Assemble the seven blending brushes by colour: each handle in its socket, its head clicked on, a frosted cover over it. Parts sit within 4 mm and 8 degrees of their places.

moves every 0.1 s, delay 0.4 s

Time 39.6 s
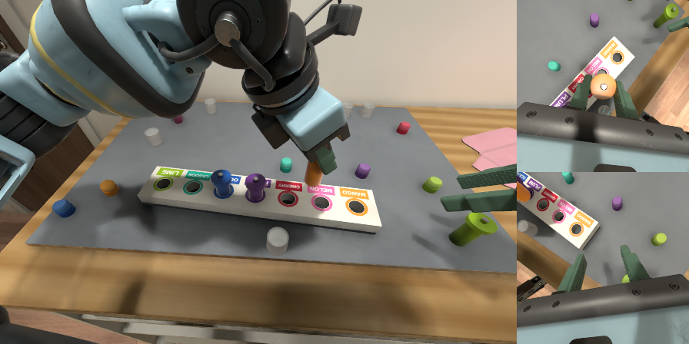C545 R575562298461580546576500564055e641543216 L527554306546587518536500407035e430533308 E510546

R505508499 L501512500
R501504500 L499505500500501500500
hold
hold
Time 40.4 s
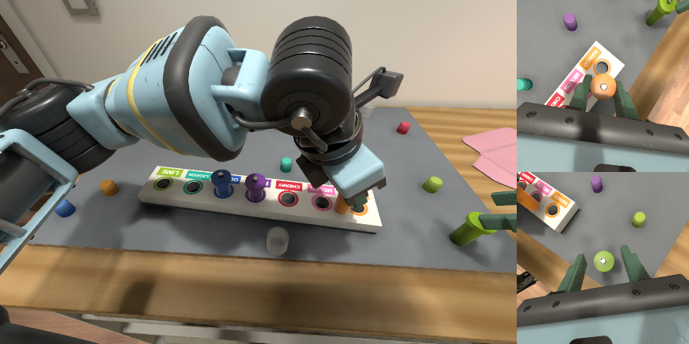C545 R586568296461579547576500564055e642542204 L535566303548586515531500405035e436540308 E510546

R500514500 L513503505
R500509500500500500460 L508504503
R499504500500500500460 L504505501
R500501500500500500460 L501506500
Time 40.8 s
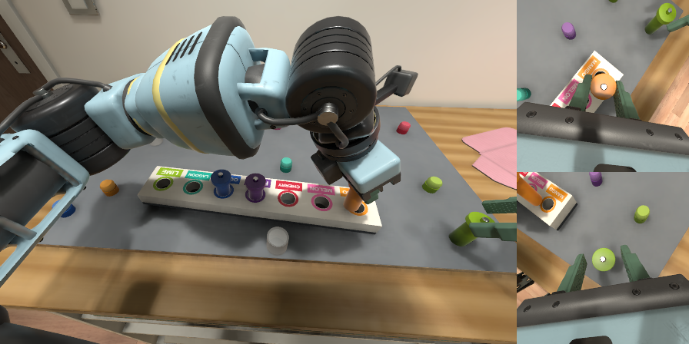C545 R586574295460579547576500565055e642542202 L542567306548587515531500405035e443540308 E510546

L500509500
L499511500
R500500500500500500460 L499512500
R500500500500500500490 L500511500
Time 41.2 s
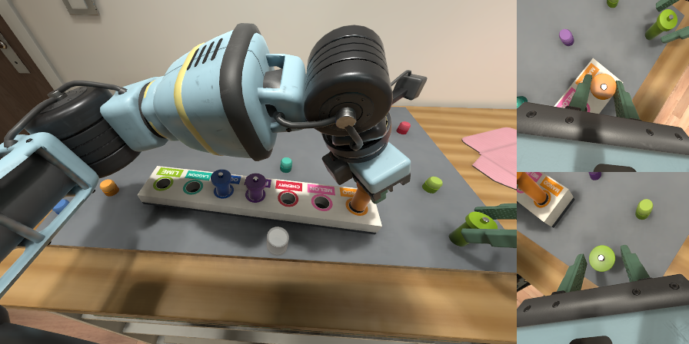C545 R586577295460579547576500565055e642542202 L545569306548586515531500405035e445541308 E510546

R500500500500500500490 L500508500
R500500500500500500490 L500505500
hold
hold
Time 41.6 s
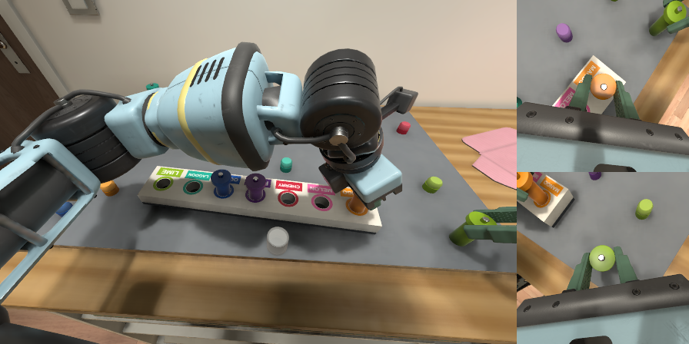C545 R586577295460579547576500565035e642542202 L544574306548586515531500405035e444544308 E510546

hold
hold
L500502500500500501514
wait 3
R499495500 L499495500500499500500
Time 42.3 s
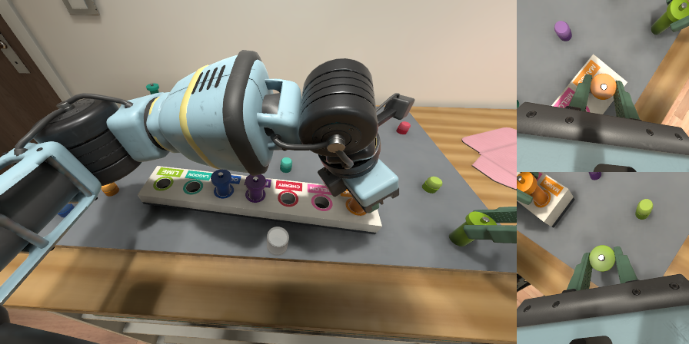C545 R586577295460579547576500565035e642542202 L545574306548586515531500405035e444544308 E510546

R498487500500499500500 L497487500500498500500
R492476501500497500500 L487478501500497499500
R480467503500495500500 L472470502500495500500
R467466505500495500500 L460470504500494500500
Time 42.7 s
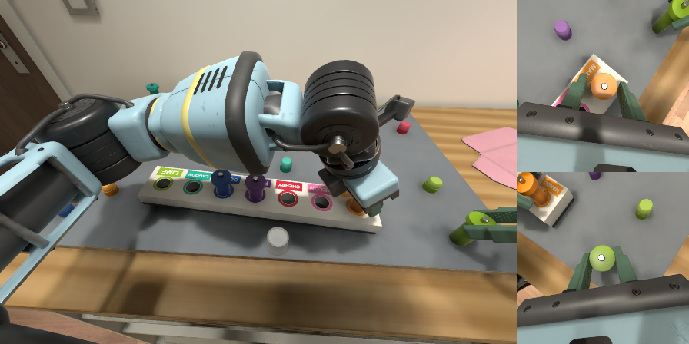C545 R586577295460579547576500565035e642542202 L544575306547587515531500405049e444544308 E510546

R458471507500494500500e497501542 L452476505500493500500
R453478509500494501500 L447484506500493500500e453492497
R450483509500494501500 L446487506500493500500e450494494
R449487509500494500500 L446490507500493500500e452497491
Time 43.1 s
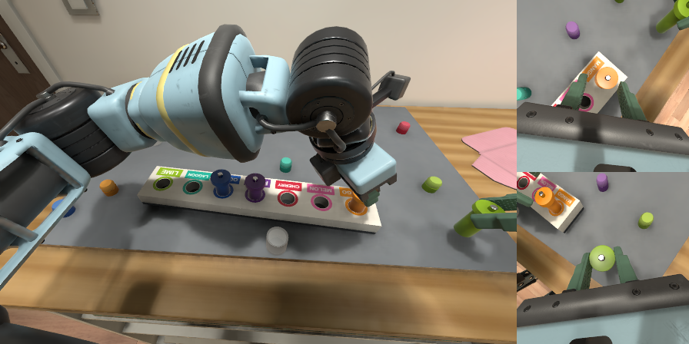C545 R582567296459579545574500568035e642543207 L538566307547586518536500407049e439540308 E510546

R449489509500494500500 L445492507499493501500e450498487
R449490509500494500500 L445493507499494501500
R448491509501494501500 L445494506500494500500
R448494508500494501500 L445497506500493500500
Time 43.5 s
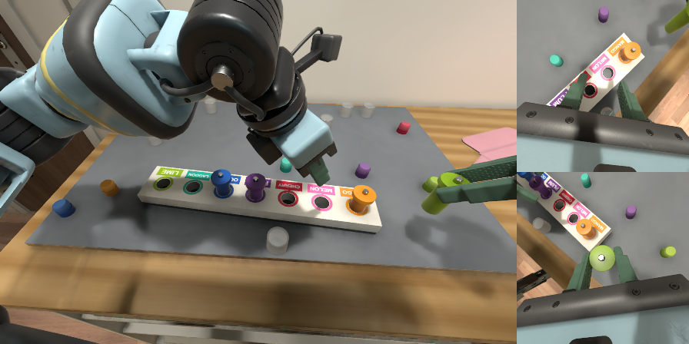C545 R562557299454579541568500574035e639543228 L516558309545586523545500411049e420536307 E510546

R448493509500494500500 L445495507500493501500
R448494509500494500500 L445495507500493501500
R447495509500494500500 L445496507500493500500
R448496509501494501500 L445496507500493500500
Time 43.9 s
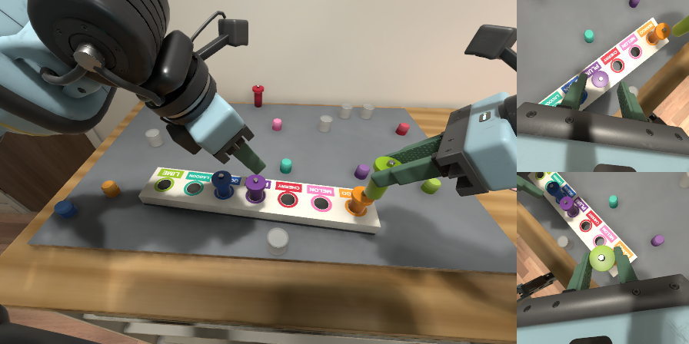C545 R540554303451579537561500580035e629542250 L492556312543586527554500416049e398537300 E510546

R448497508501494501500 L444496506499493501500
R448498509500495500500 L444496506499493501500
R448499509500495500500 L445497507500493500500
R448501509500494501500 L444497507500493500500
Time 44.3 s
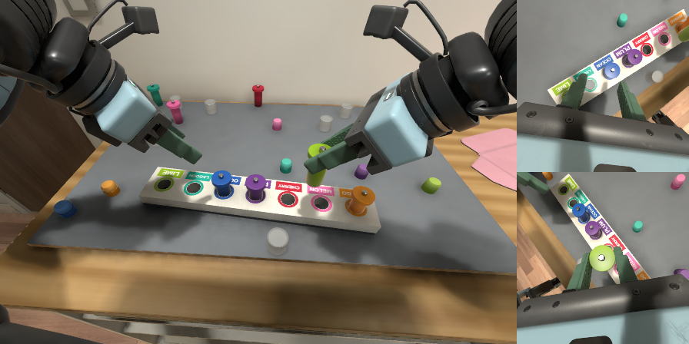C545 R514551308448579532552500585035e608538271 L466553315539586532564500423049e374539282 E510546

R448503508500494501500 L444497507500493500500
R449508508500494500500 L445497507500493500500
R450514508501494500500 L445497507500493500500
R458521507501495501500 L447498506500494501500
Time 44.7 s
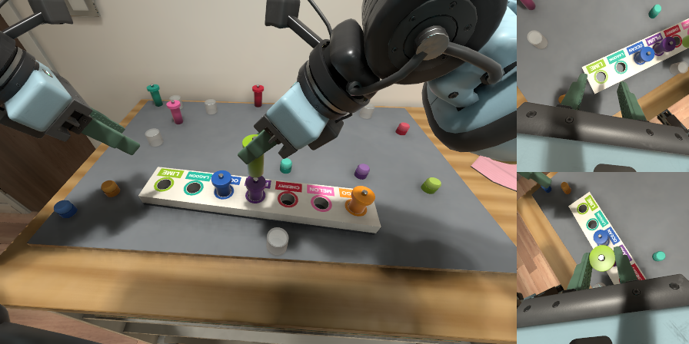C545 R494551311446579528546500589035e593537280 L444552317536587535570500429049e363539268 E510546

R470528506500495501500e478512504 L452498506500494501500e493500474
R483529504500496501500 L463498504500495500500e495501482
R493521502 L476498503500497500500e497500489
R499511500500499500500 L487498502e499499495
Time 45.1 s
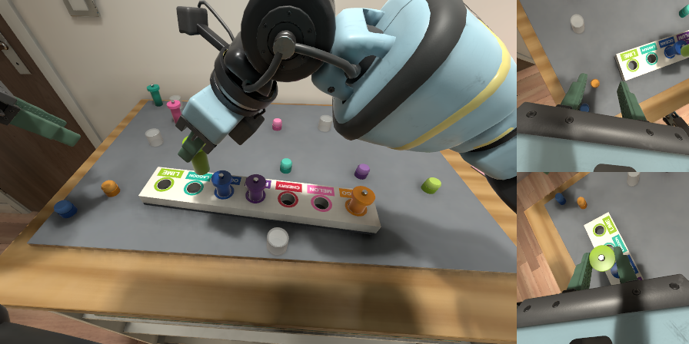C545 R472554315443579523537500593035e573537286 L420551320532586539577499437049e355538250 E510546

R501505499 L495500501500499501500e499500498
L499501500e500501500
R500500500
hold
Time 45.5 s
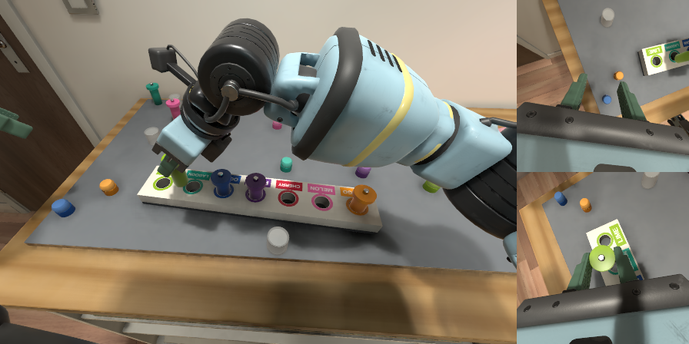C545 R463564317441578520532500595035e567542287 L403549322529586541582500442049e353537240 E510546

R495500502
R486500506
R479501508
R476502509
